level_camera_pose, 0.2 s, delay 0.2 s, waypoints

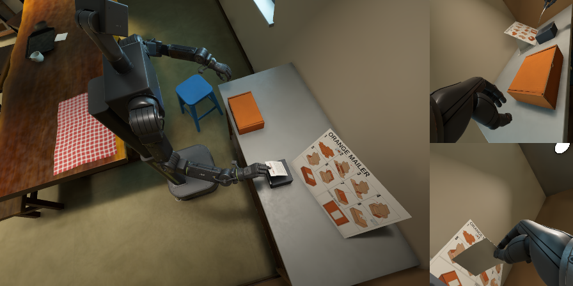R 121 930 297, 92 38 3, 38 -92 9, 0, tips 12 35 105, 14 44 106, 5 37 57, -8 35 51, -18 34 46. L -67 967 894, 26 96 -10, -89 28 35, 20, tips 12 -23 104, 17 -56 105, 3 -56 105, -11 -56 102, -24 -58 92. Base. Camera 1119, -12 89 43, 99 14 0
R530732324592538503538408509000t500500500i500500500m500500500r500500500l500500500 L483742473526596490411528535020t500500500i500500500m500500500r500500500l500500500 B500500500

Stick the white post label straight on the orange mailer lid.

R533730342592538511537408512000t501505498i501495498 L483742474525596490410527535021
